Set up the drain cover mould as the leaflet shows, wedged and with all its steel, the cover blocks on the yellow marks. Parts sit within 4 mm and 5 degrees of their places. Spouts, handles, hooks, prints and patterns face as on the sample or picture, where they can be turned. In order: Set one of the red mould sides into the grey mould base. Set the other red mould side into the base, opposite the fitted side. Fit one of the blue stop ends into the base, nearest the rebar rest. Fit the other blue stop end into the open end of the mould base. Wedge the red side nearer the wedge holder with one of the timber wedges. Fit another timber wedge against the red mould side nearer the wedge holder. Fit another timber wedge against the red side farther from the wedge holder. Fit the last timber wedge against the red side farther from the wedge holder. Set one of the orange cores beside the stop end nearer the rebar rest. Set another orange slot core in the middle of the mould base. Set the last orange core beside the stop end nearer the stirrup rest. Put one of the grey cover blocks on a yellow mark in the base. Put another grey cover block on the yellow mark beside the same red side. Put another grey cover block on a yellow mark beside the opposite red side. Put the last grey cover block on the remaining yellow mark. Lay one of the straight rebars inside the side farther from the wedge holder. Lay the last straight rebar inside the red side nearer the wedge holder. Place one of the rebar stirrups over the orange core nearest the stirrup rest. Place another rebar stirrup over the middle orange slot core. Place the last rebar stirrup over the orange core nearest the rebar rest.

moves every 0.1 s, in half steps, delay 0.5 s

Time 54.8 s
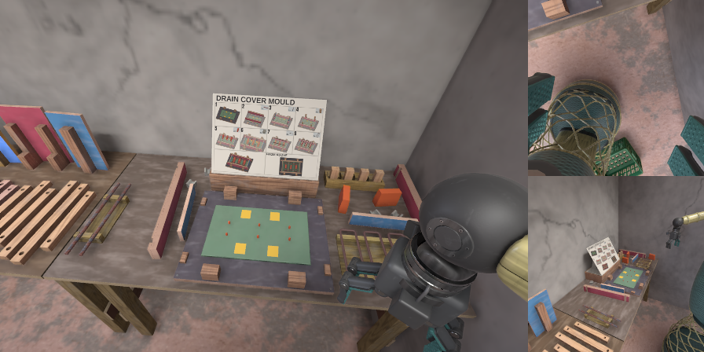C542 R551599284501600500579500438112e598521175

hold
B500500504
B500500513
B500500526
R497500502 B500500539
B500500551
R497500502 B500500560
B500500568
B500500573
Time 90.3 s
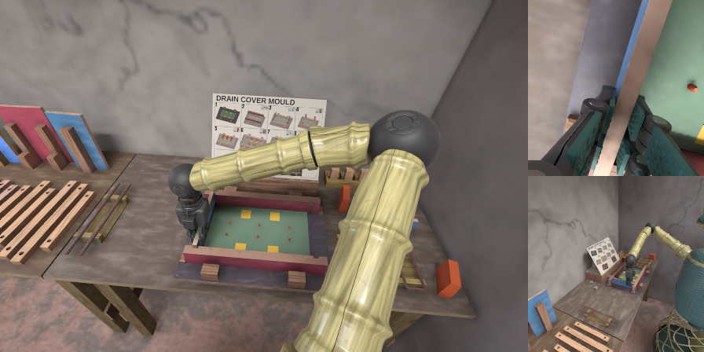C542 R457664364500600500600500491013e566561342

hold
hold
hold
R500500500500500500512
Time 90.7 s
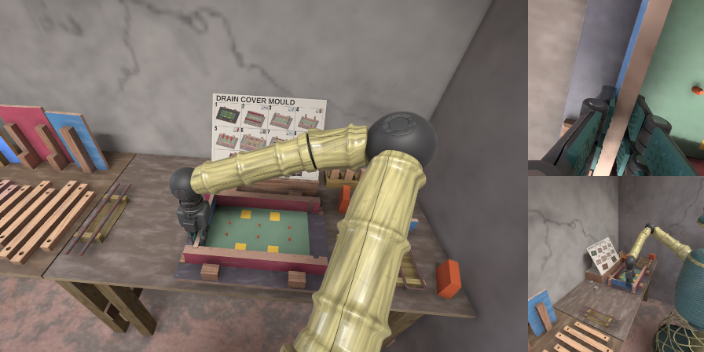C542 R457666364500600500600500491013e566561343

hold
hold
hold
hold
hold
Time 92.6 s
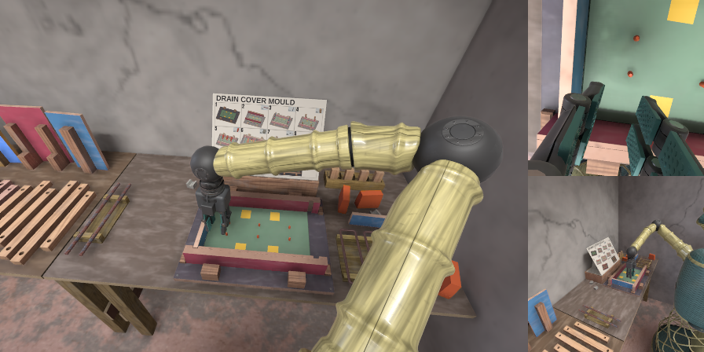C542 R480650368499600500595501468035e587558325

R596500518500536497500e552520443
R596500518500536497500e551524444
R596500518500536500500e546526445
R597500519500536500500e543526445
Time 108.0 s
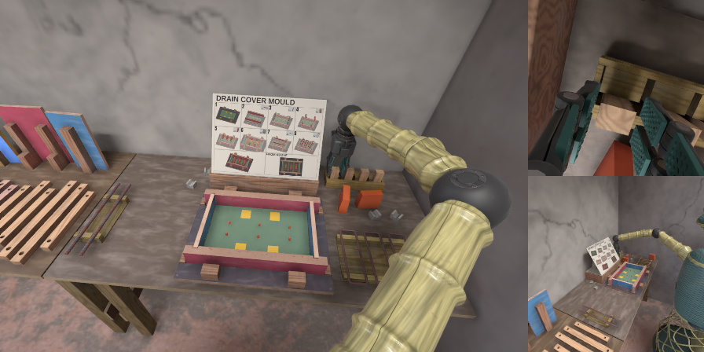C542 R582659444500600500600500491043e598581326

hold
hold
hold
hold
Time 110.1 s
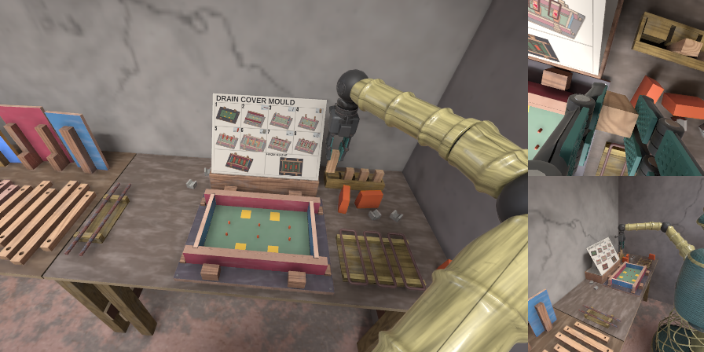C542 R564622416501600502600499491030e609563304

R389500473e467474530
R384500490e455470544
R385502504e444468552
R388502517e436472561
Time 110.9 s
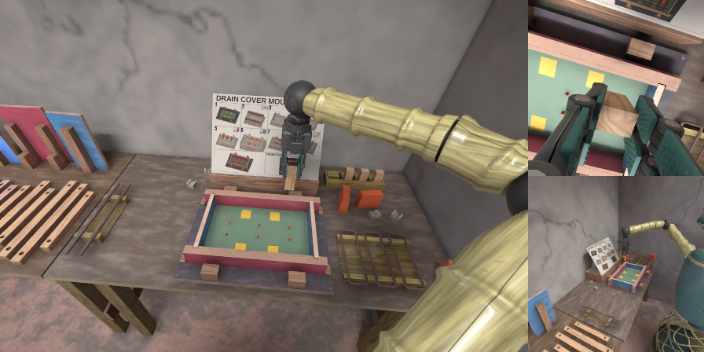C542 R519622399501600501600499491030e601555308

R398518544e418496564
R407532540e425506560
R421544535e437514553
R448548524e458518537
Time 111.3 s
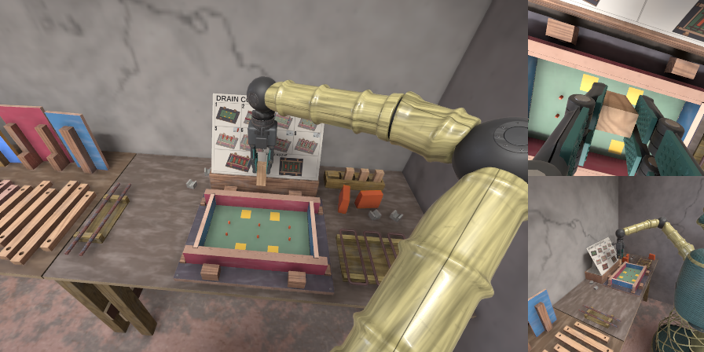C542 R497623406501600500600499491030e584549322

R471548515e477518525
R489538506e492516513
R494526502
hold
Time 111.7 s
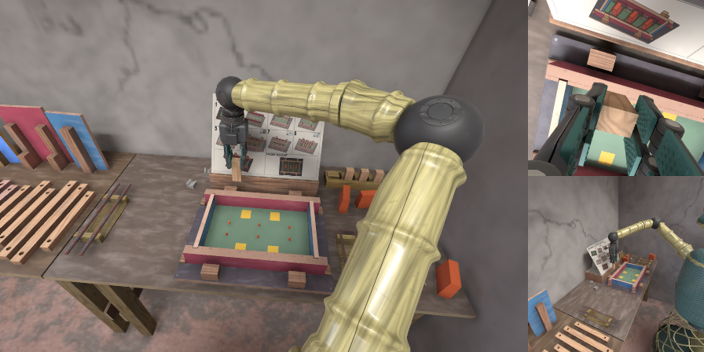C542 R478630414501600500600499491030e568550335

hold
hold
hold
R499508498
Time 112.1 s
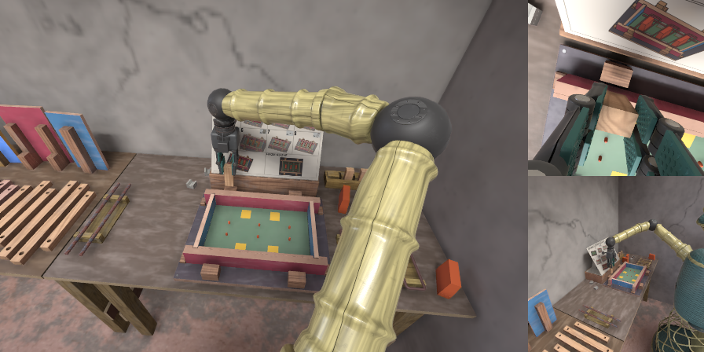C542 R476637416500600501600500491030e565553339

R498518497
R498532497
R499542498e503518510
R500544497e503520510
R500540497e503516508
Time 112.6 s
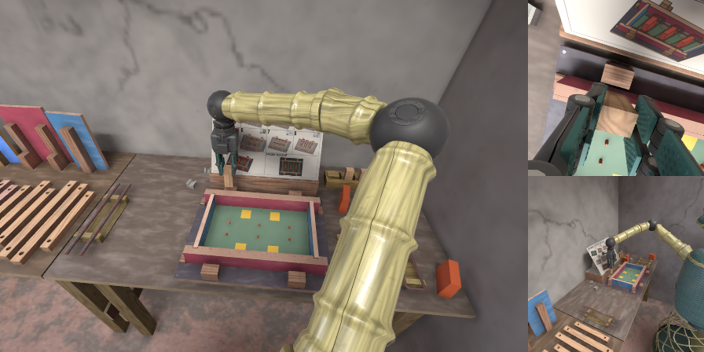C542 R475637416500600501600500491030e564553339

R499534496e500514507
R498532497e500512507
R499544496e499516508
R500554497e498522511
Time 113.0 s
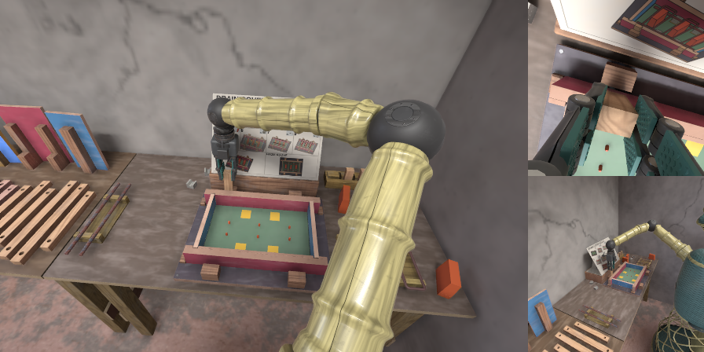C542 R475646415500600501600500491030e564556341

R500554497
hold
hold
hold
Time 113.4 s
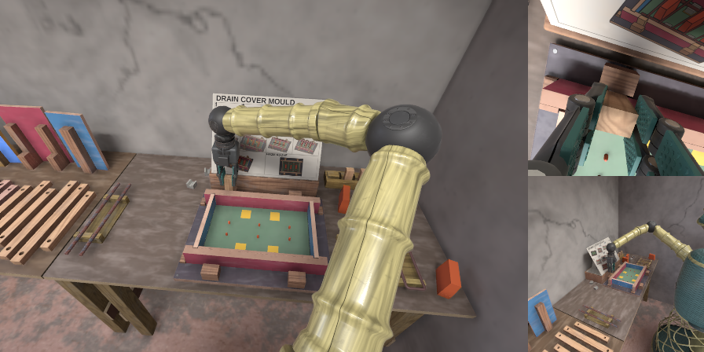C542 R475648415500600502600500491030e565557341

R500514500500500500500
R500502500500500500513
R500500500
hold
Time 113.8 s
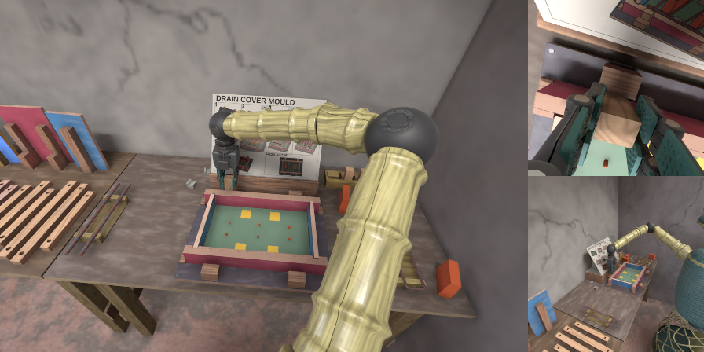C542 R475652415500600502600500491030e565559342

hold
hold
hold
hold
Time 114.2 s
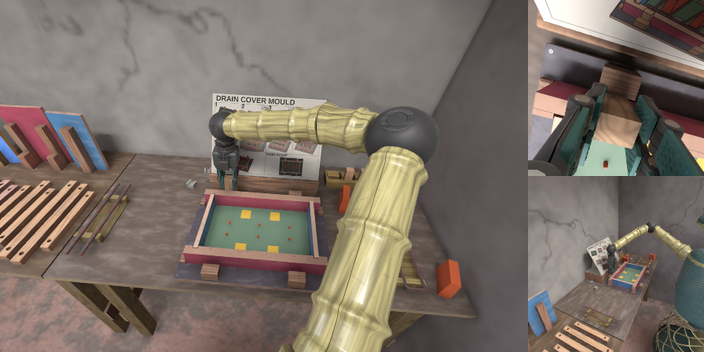C542 R475652415500600502600500491034e565558342

R500486500
R498472501
R498458501498500501500e501490494
R500456503497500500500e501492494
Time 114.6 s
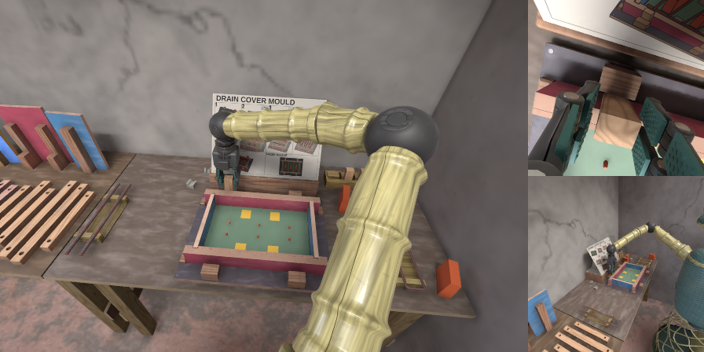C542 R475652415500600502600500491043e565558342

R501464504
R498478501
R499488498
hold
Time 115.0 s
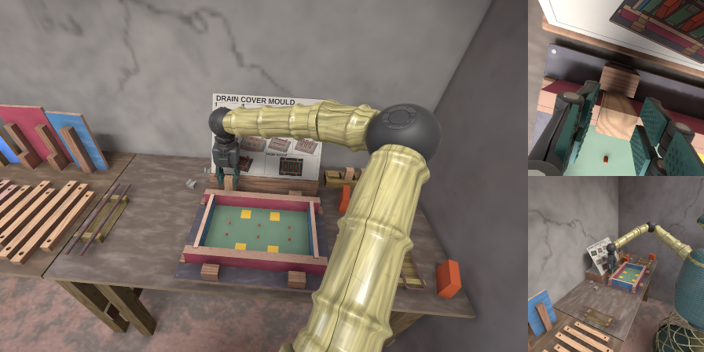C542 R475647415500600501600501491043e565556341

hold
R500502500500500500470
hold
hold
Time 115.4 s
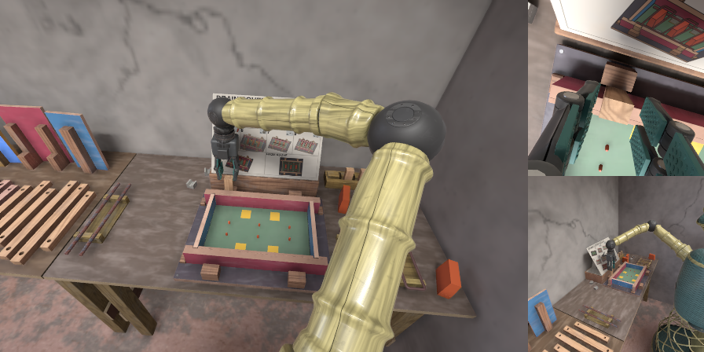C542 R475641415500600501600500491043e564555340

hold
hold
hold
hold
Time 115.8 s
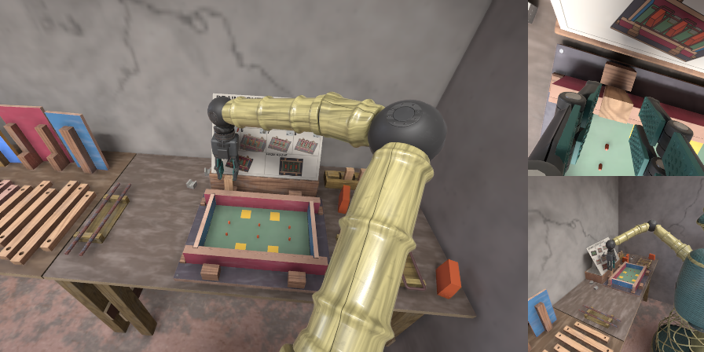C542 R475641415500600501600500491022e565555340

R499500498
R499508498
R499516498
R499518498
R500516500
R499520498
R499526498497500500500
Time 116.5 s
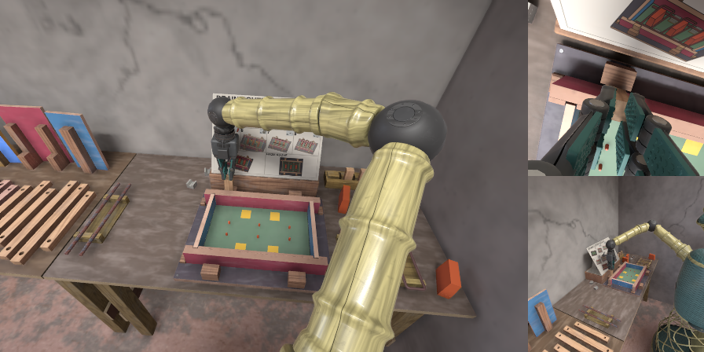C542 R475643415500600501600500491013e565555340

R499532498e500518510
R500540497e501522512
R500546497
R500552497
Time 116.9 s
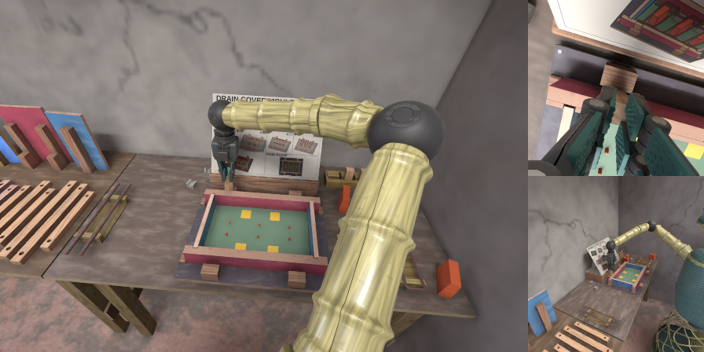C542 R475644415500600502600501491013e564555340

hold
hold
hold
R500546497
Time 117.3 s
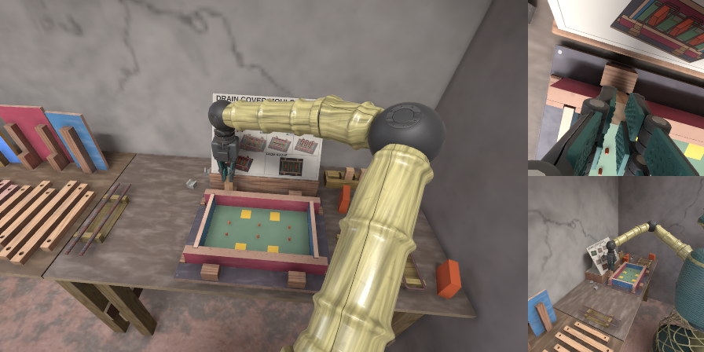C542 R475644415499600502600501491013e565556341

R500550497
R500552497
R500552497
R500550497
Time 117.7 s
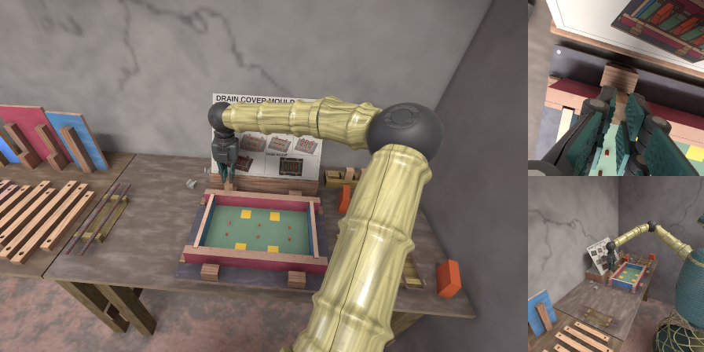C542 R475645415500600501600500491013e564556341

hold
hold
hold
R502546496
